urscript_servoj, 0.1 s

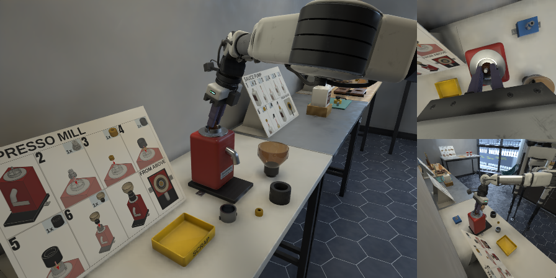R joints -37 101 95 95 94 71 -49, 845 -110 215, 34 -6 -94, -18 -98 -1, 17. Torso joints 645. Camera 524 583 471, 41 -83 -38, -90 -44 -1
servoj([-0.6448, 1.7684, 1.6530, 1.6516, 1.6453, 1.2425, -0.8593])
rq_move(215)
set_torso([0.645])

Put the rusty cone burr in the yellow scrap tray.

servoj([-0.6464, 1.7899, 1.6300, 1.6461, 1.6197, 1.2629, -0.8488])
rq_move(228)
